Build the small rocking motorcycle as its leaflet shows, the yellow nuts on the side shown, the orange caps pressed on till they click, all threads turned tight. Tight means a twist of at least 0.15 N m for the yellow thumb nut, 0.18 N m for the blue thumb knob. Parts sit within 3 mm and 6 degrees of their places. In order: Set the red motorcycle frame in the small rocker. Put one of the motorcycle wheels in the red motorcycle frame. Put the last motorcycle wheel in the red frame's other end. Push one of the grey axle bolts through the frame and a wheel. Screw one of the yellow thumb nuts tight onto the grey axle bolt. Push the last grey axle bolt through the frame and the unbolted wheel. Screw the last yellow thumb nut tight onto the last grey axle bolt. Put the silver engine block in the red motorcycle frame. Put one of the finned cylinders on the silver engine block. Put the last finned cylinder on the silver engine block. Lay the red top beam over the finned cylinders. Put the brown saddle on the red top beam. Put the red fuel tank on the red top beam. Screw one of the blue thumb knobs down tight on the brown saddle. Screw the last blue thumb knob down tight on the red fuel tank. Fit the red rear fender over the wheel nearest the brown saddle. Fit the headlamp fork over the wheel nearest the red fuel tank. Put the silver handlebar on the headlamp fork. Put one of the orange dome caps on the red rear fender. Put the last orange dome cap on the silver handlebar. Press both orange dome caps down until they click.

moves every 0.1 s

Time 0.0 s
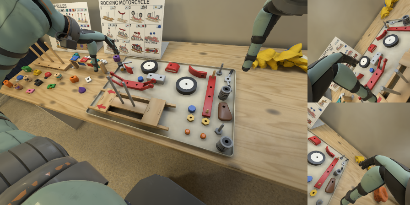C554 R544542307500600500555500584081t513490603i518589604m503590605e578481230 L453560341500600500445500416081t513510603i518411604m503410605e380547291 E534543

R500498498 L500498498
R500497498 L500497498
Re500505500 Le502504503
Re501510500 Le503509505
Re502514500 Le505512507
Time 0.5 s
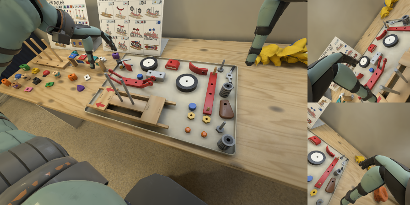C555 R543539306500600500554500584081t513490603i518589604m503590605e577480228 L452557339500600500446500416081t513510603i518411604m503410605e380545290 E534543

Re502514499 Le505513508
Re502514500 Le505513508
R500498498e501512501 L500498498e505510507
R500499498e501509501 Le503507505
hold
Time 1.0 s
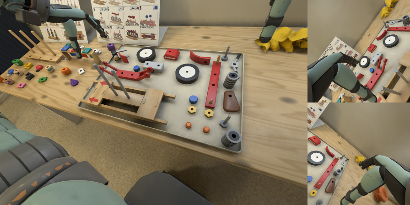C557 R540528301500600500554500584081t513490603i518589604m503590605e575476223 L448546333500600500446500416081t513510603i518411604m503410605e378541287 E534543

R500498498
hold
hold
hold
hold
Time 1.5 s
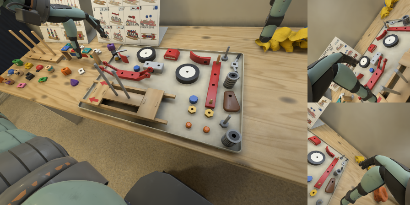C557 R540529301500600500554500584081t513490603i518589604m503590605e575476223 L448547334500600500446500416081t513510603i518411604m503410605e378541287 E534543

L501498500500499499500
L503497504501497496500
L505496510501495492500
L508494517502492488500
L510491525503489484500e503509507
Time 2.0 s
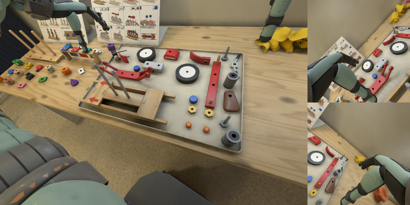C557 R540528301500600500554500584081t513490603i518589604m503590605e575476223 L451545340515599502456509411081t513510603i518411604m503410605e379542288 E534543

L511489532504488479500e504512508
L511487539506486476500e504513509
Re499500502 L511483544508485473500e506514510
R500499498 L511479549510485470500e509516512
L509476552512486468500e511517515
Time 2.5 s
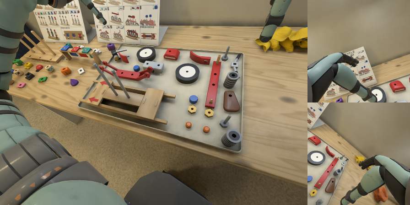C557 R540528301500600500554500584081t513490603i518589604m503590605e575476223 L458537363553583520487531406081t513510603i518411604m503410605e382548294 E534543

L509472552515489468500e513517517
L510467550518492468500e516517519
L513461543522496469500e519515521
L517457532525501472500e521510523
L524455519527507476500e525509526
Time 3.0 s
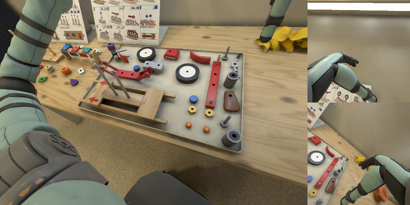C557 R540528301500600500554500584081t513490603i518589604m503590605e575476223 L467514390586525545523561424081t513511603i518411604m503410605e391554304 E534543

L532455505529513481500e529508527
L541461491529520487500
L549471478527526495500e532498526
L553484468524529503500e532493525
L556500462520532512500e532488523
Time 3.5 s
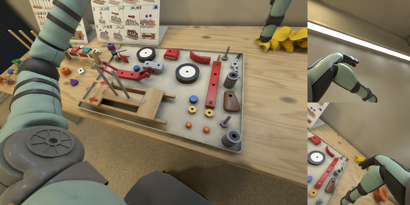C557 R539528301500600500554500584081t513490603i518589604m503590605e575476222 L493499380600501507502589454081t513511603i518411604m503410605e406553317 E534543

L552512461515533519500e531484520
L546523463510532526500e530479517
L535531468506528532500e528476514
L523534474502522536500e526476512
L513534481498517538500e524475509
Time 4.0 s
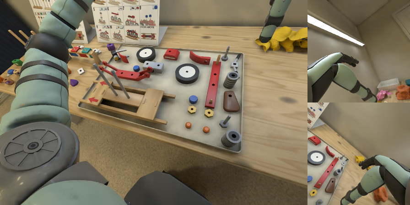C557 R539528301500600500554500584081t513490603i518589604m503590605e574476222 L512517362576552461437575479081t513510603i518411604m503410605e420542325 E534543

L504530488495511538500e522473507
L496523493494505536500e518475504
L490516496494501533500e517478503
L488511497494498530500e516481502
L488506498495496525500
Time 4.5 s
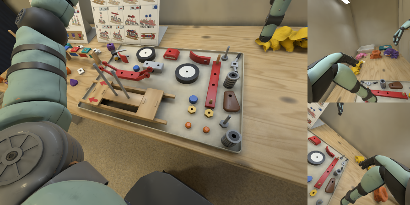C557 R539528301500600500554500584081t513490603i518589604m503590605e574476222 L506529360530580448405521476081t513511603i518411604m503410605e428530327 E534543

L489502499495496520500
L491501500496496515500
L495500499498497510500
L498499498499498505500
hold
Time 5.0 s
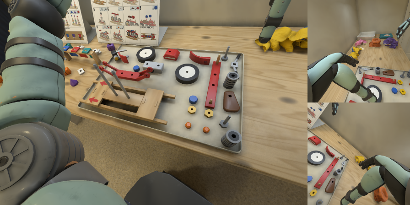C557 R539529301500600500554500584081t513490603i518589604m503590605e574476223 L502530361517582445405500470081t513511603i518411604m503410605e431524326 E534543

hold
L500498498
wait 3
L500497497
L500497496
hold
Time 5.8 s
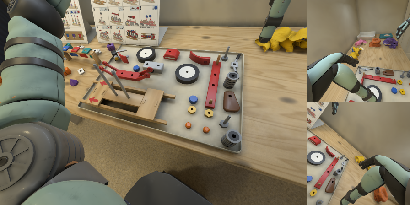C557 R539529301500600500554500584081t513490603i518589604m503590605e575476223 L502530360517582445405500470081t513511603i518411604m503410605e430524326 E534543

hold
hold
B502501506
B507504520
B512507537
L499501502 B516509550
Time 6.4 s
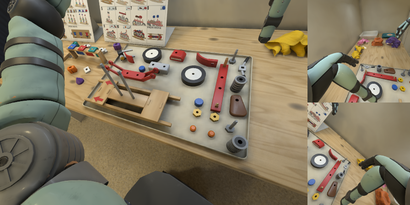C556 R539529301500600500554500584081t513490603i518589604m503590605e574476224 L502530360517582445405500470081t513511603i518411604m503410605e430524328 E534543

B518510555
B517510552
B513508541
B507504524
hold
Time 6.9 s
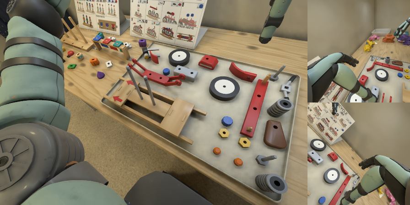C557 R539529300500600500554500584081t513490603i518589604m503590605e575475221 L502530360517581445405500470081t513511603i518411604m503410605e430524325 E534543

hold
hold
hold
hold
hold
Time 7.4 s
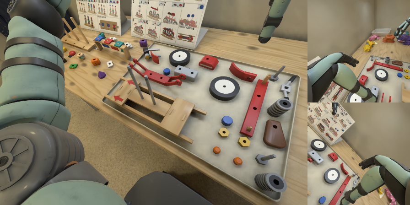C557 R539529301500600500554500584081t513490603i518589604m503590605e574476223 L502530360517582445405500470081t513511603i518411604m503410605e430524326 E534543

hold
hold
E495493
E481474
E467455
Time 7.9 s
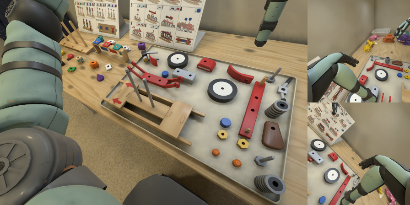C556 R539529301500600500553500585081t513490603i518589604m503590605e574476223 L501530360518582445405500469081t513511603i518411604m503410605e429524325 E533542

E464451
E475465
hold
hold
hold
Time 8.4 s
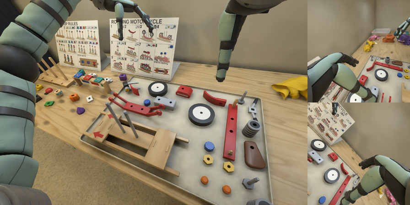C547 R528532302500600500541500591081t513490603i518589604m503590605e574479230 L483533356525582448410500457081t513511603i518411604m503410605e416527312 E525531

hold
hold
hold
L499502498501503499500t500497501i500503501m500503500
L498506497503507497500t500492501i500509501m500509500
L496511496506513494500t500488501i500511501m500512500
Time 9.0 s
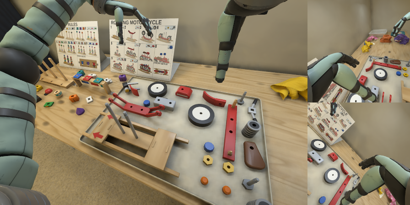C547 R528532303500600500541500591081t513490603i518589604m503590605e574479230 L482536355524583449407504464077t513505605i518417606m503416605e416529312 E525531

L493516496508519492500t500488500i500511500m500512500
L492521495509523491500t500492501i500503501m500502500
L492523494510525491500t499500500i500501500m500501500
L491522494511525490500t500495500i500502500m500502500
L491522494511525490500t501485499i500510500m500507500
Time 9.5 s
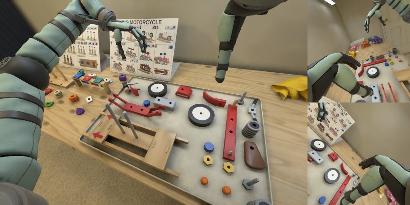C547 R528532302500600500541500591081t513490603i518589604m503590605e574479230 L476549354518588456404525510059t513495605i518425606m503424605e417535313 E525531

L491523494511525490500t500499500i500500499m500502500
L491523494511525490500i500499500
L492523494510525491500
L492523494510525491500i500499500
L491522493511526490500
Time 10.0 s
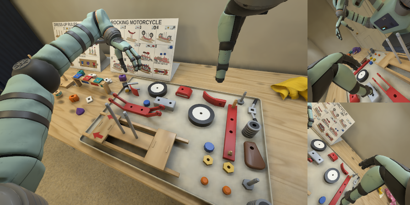C547 R528532302500600500541500591081t513490603i518589604m503590605e574479230 L472561352517592464423535554058t512495605i518425606m503425605e421538316 E525531

L491522493511526490500
L491523494511525491500
L491523493511525491500
L491523493511526490500
L490523493511525490500
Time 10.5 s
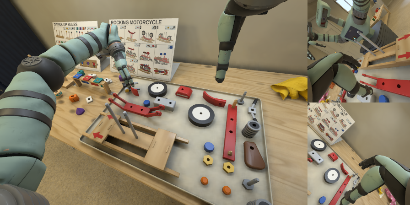C547 R528532302500600500541500591081t513490603i518589604m503590605e574479230 L466576350521595476470530591058t512495605i518425606m503425605e424537316 E525531

L490523493511525490500
L490523494511526490500
L490523494511525490500
L491523494511525490500
L491521495511523491500
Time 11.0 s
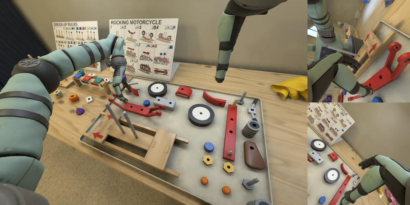C547 R528532302500600500541500591081t513490603i518589604m503590605e574479230 L461589348529594482517513598058t512495605i518425606m503425605e421538315 E525531

L492518495509520492500
L494513496506515494500
L497507497504510497500
L499502498503505499500
L500499498
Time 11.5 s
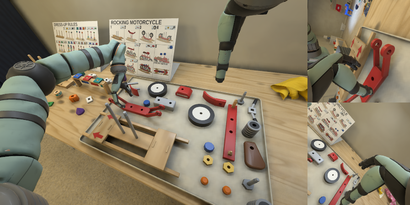C547 R528532302500600500541500591081t513490603i518589604m503590605e574479230 L458596347534593485542500591058t512495605i518425606m503425605e418539314 E525531

hold
hold
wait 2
L500503498
L499508499
L499513499
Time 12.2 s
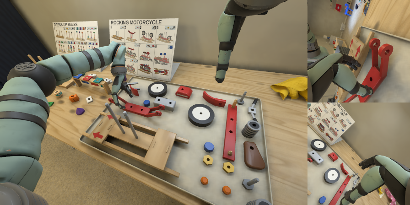C547 R528532302500600500541500591081t513490603i518589604m503590605e574479230 L458598347534593485541500591058t512495605i518425606m503425605e418540315 E525531

L500517499500500500500
L500516498
L500513498
L500509498500499500500
L501504498
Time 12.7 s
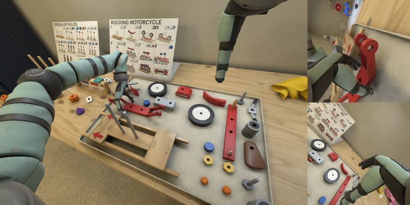C547 R528532302500600500541500591081t513490603i518589604m503590605e574479230 L457607347534593484541500591058t512495605i518425606m503425605e419545315 E525531

L501501498
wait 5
L500498499
hold
L500498498
hold
hold
Lt501496500i500506500m500506500
Lt503483500i500514500m500511501
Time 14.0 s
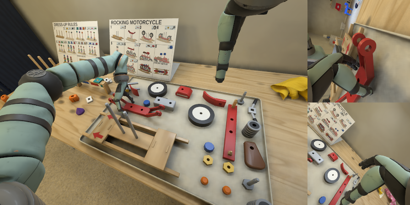C547 R528532302500600500541500591081t513490603i518589604m503590605e574479230 L457608348534593484541500591058t512495605i518426606m503425605e419545315 E525531

Lt502478500i502512500m499511500
Lt503473497i501516498m500516496
Lt503473494i501516497m500515495
Lt502473494i501516497m501515495
Lt500472494i501516497m500515495
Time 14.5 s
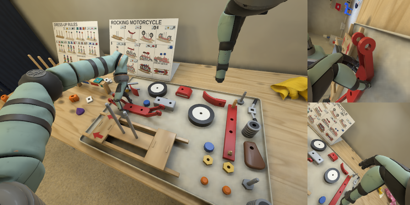C547 R528532302500600500541500591081t513490603i518589604m503590605e574479230 L457607348534593485541500591035t515484606i520436606m503436605e419545315 E525531

hold
Lt500472493
Lt501471493
hold
hold
L501496499
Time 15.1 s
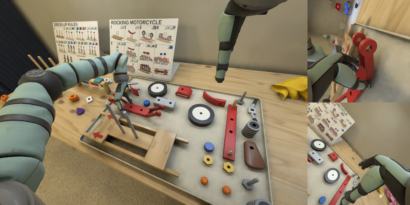C547 R528532303500600500541500591081t513490603i518589604m503590605e574479230 L457607348534593485541500591035t514485607i522437606m503437605e419545315 E525531

L501491499
L501482498
L500472497
L500461498
L500452498
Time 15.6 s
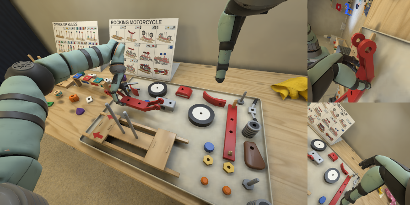C547 R528532302500600500541500591081t513490603i518589604m503590605e574479230 L457593348534593485541500591035t514485607i522437606m503437605e418539314 E525531

L500447498
L501445497
Re501502503 L501448491e505465493
L501453482e499465488
L500460470500500500500e487473484
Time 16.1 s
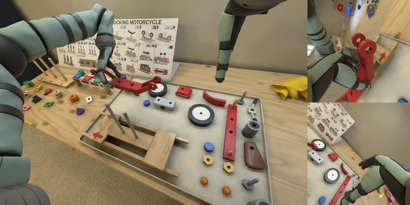C547 R528532302500600500541500591081t513490603i518589604m503590605e574479230 L457568344534593485541500591035t514485607i522437606m503437605e416520309 E525531

L499468459
L499473452500500500500
L499476449
L499480451500500499500
L500486458
